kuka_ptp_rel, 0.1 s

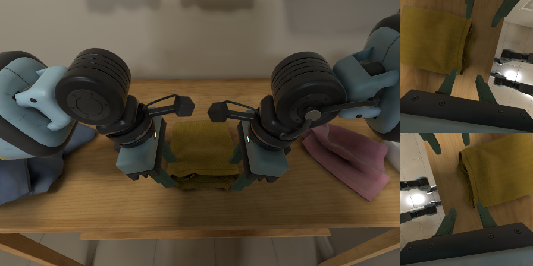R joints 148 34 -109 121 -78 61 -8, 441 -75 79, 8 24 -97, 100 -1 8, 48. L joints 117 35 -73 120 89 -86 -5, 444 62 84, 7 -29 -95, -100 -2 -7, 45. Torso joints 302. Base. Head 0 45. Camera 227 0 405, 71 0 -71, 0 -100 0

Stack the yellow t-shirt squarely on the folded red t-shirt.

R: PTP_REL {A1 -0.60, A2 -0.71, A3 0.44, A4 -2.13, A5 2.08, A6 1.20, A7 -1.91}
R: GRIP(49.9)
L: PTP_REL {A1 -0.18, A2 -0.36, A3 0.36, A4 -2.00, A5 1.63, A6 -0.32, A7 -1.69}
